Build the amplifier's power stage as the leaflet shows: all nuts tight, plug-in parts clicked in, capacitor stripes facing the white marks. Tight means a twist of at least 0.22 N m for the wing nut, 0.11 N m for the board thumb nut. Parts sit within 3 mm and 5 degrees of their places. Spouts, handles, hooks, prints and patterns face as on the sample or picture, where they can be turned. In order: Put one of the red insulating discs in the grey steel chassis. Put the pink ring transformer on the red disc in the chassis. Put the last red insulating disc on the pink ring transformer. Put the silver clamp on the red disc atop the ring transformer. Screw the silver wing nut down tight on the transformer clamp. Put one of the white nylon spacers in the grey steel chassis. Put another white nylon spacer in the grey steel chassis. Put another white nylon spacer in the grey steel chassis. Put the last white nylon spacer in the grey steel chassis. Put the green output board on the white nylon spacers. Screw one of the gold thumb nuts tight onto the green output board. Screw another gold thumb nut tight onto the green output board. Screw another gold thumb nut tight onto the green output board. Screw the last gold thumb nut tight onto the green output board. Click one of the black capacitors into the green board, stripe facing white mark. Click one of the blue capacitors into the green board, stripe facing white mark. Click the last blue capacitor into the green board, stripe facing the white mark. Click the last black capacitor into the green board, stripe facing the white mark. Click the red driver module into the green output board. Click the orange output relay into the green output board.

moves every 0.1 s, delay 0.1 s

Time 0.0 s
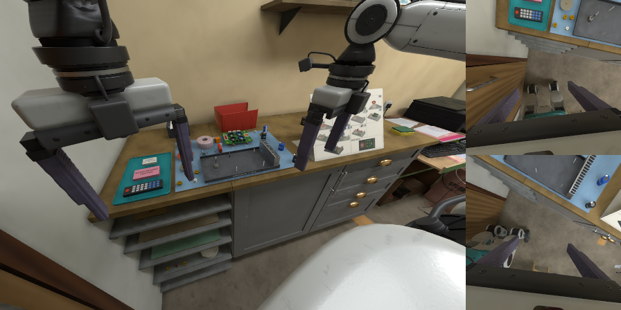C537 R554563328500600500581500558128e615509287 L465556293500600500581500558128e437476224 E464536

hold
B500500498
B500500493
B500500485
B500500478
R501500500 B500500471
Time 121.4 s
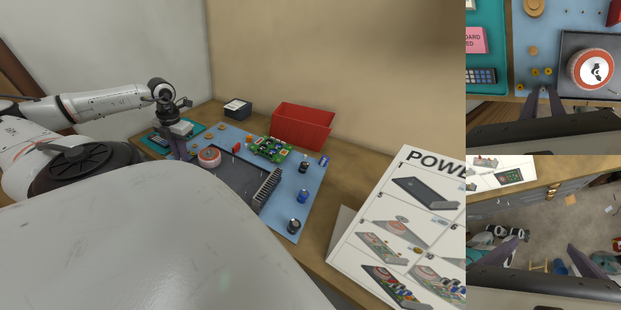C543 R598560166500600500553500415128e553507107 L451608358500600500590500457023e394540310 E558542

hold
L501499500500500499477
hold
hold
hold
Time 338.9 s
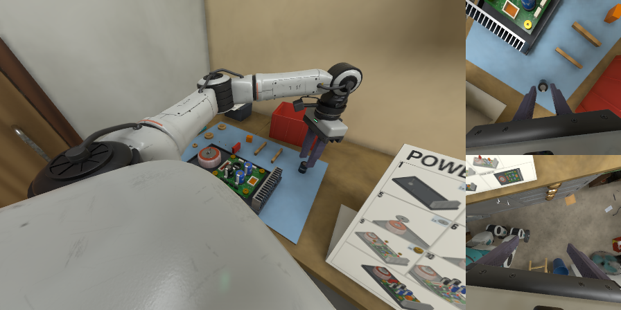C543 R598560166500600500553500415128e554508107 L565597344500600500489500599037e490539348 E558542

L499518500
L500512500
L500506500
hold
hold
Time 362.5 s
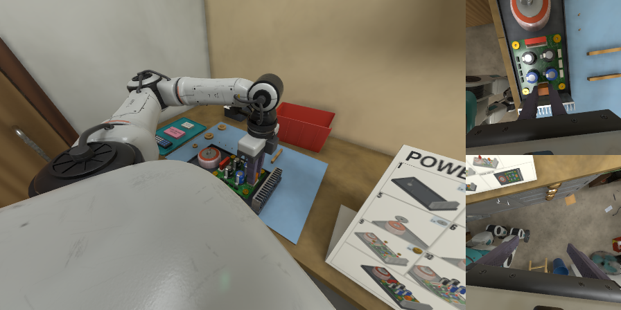C543 R598560166500600500553500415128e554508107 L517598327500600500560500580025e447540351 E558542

L500508500
L500510500
L500512500
L500515500
L500516500
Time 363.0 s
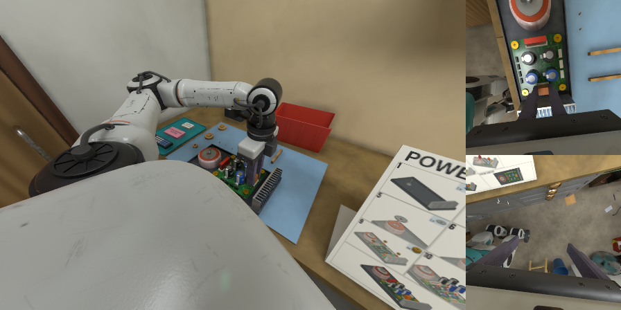C542 R598560166500600500553500415128e554508107 L517600328500600501560499580025e447541351 E558542

L500518500
L500518500
hold
hold
L500511500
L500507500
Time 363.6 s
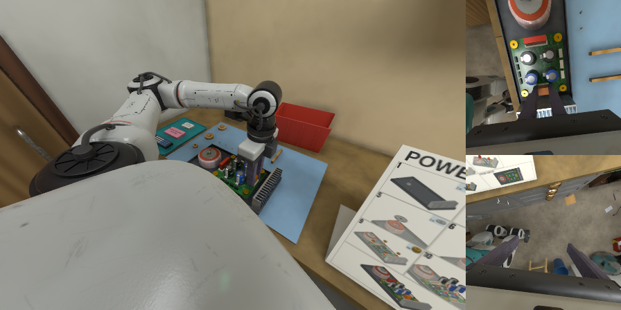C542 R598560166500600500553500415128e554508108 L517601328500600501560499580025e447541352 E558542

L500503500
L500500500
L500499500
hold
hold
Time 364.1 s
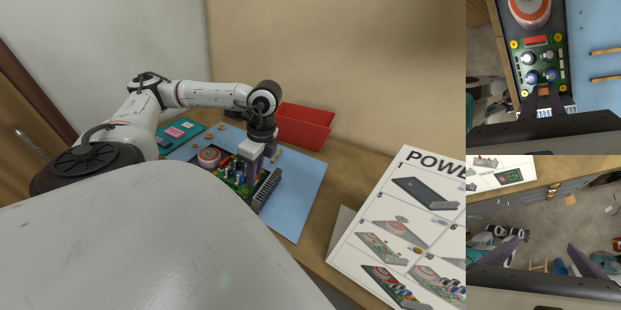C543 R598560166500600500553500415128e554508107 L517601327500600501560500580025e446541351 E558542

L500499500499500500510
hold
hold
hold
hold
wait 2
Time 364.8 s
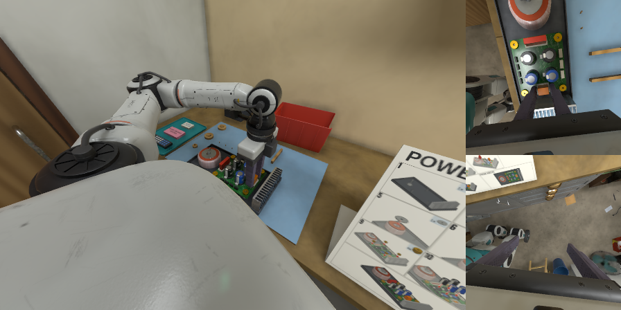C543 R598560166500600500553500415128e554508107 L517601327500600500560500580035e446541351 E558542

hold
L500494500
L500486500
L500475500
L500465500500500500539
L500456500
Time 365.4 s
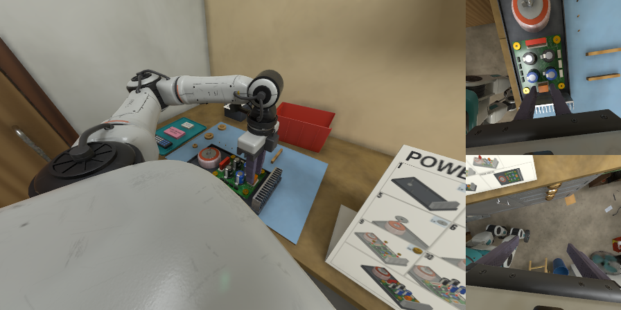C543 R598560166500600500553500415128e554508107 L517595327500600500560500580035e447540351 E558542

L500453500500500500540
L500462500500500501540
L500475500500500501534
L500489500
L500497500
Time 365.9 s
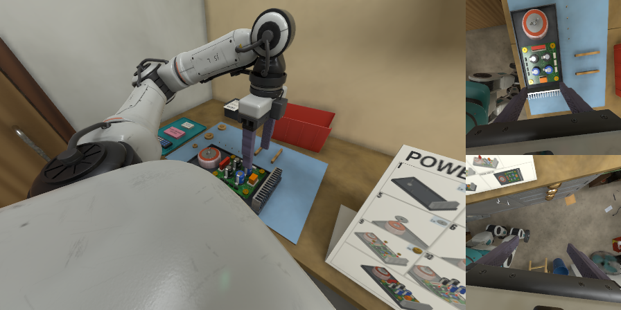C543 R598560166500600500553500415128e554508107 L517574327500600500560500580090e452534352 E558542

hold
hold
hold
hold
hold
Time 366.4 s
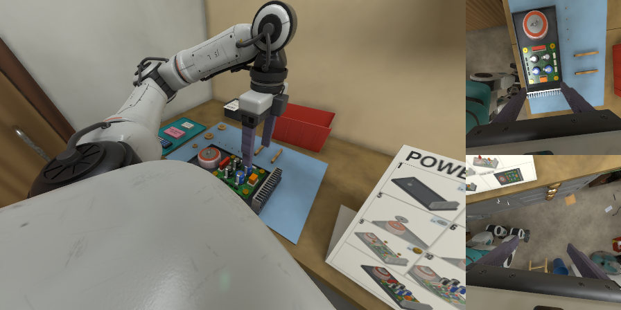C543 R598560166500600500553500415128e554508107 L517573327499600500560501580090e452534352 E558542

hold
hold
hold
hold
hold
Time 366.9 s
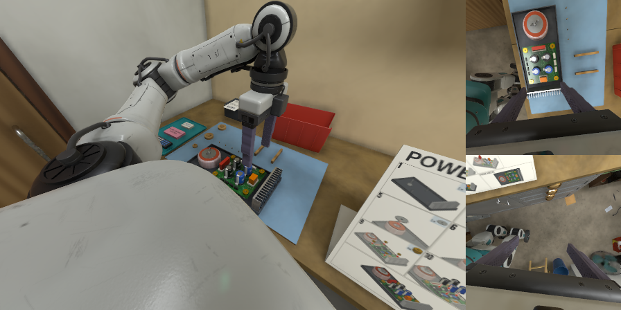C543 R598560166500600500553500415128e554508107 L517573327499600500560501580090e452534352 E558542

done
